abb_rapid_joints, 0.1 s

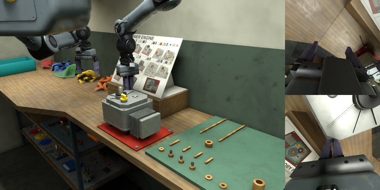R joints 80 7 -112 69 -65 -1 106, 510 -38 145, 0 1 -100, -74 67 1, 13. L joints 41 -6 25 58 -79 -111 62, 591 229 193, 0 0 -100, 0 -100 0, 94. Torso joints 659. Base. Camera -513 -499 521, 88 34 -34, 34 -94 -4
T_ROB_R: MoveAbsJ [80.1,6.9,-111.9,69.2,-64.8,-1.0,105.9], vmax, fine, tool0;
T_ROB_R: g_MoveTo 12.6;
T_ROB_L: MoveAbsJ [40.6,-6.5,24.8,57.9,-78.8,-110.9,62.4], vmax, fine, tool0;
T_ROB_L: g_MoveTo 94.0;
Set_torso [658.7];
Set_base [0.0,0.0,0.0];

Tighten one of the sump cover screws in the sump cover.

T_ROB_R: MoveAbsJ [80.1,7.0,-111.9,69.4,-64.8,-1.1,104.2], vmax, fine, tool0;
T_ROB_R: g_MoveTo 8.3;
T_ROB_L: MoveAbsJ [40.6,-6.5,24.9,57.9,-78.9,-111.0,62.4], vmax, fine, tool0;
Set_base [0.0,-0.1,0.0];
